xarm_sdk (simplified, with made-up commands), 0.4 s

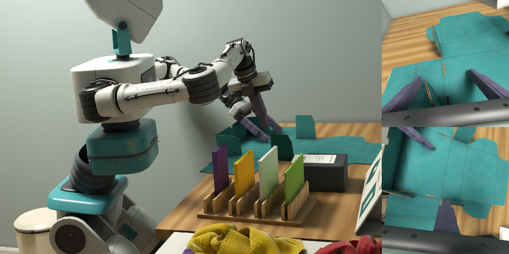R 493 34 123, 26 20 -94, 94 -27 20, 0. L 507 310 20, 73 -25 -64, -33 -95 0, 128. Base. Camera 558 -1783 552, -16 96 -23, 99 14 -8
right.set_servo_cartesian([493.3, 34.1, 122.7, 167.8, -14.8, 77.0])
right.set_gripper_position(0)
left.set_servo_cartesian([506.9, 310.0, 19.7, -179.6, -50.1, -19.4])
left.set_gripper_position(848)
base.move(0.0, 0.0, 0.0)

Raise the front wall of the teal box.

right.set_servo_cartesian([580.6, 6.6, 114.9, 154.4, -21.7, 82.4])
left.set_servo_cartesian([506.3, 314.3, -4.3, -176.4, -49.3, -21.1])
base.move(-0.1, 0.0, 0.0)
